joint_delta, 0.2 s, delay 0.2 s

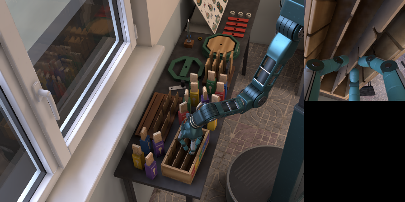R joints -83 22 90 -27 -82 -121, 172 482 83, -10 17 -98, -91 -42 2, 20, tips 0 -21 152, 14 8 152, -15 9 152. Torso joints 696. Base. Camera -586 1179 1527, 56 -39 -73, -64 -76 -9

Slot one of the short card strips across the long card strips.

R500506518501479489506t500499500i504503500m497502500 B500500500
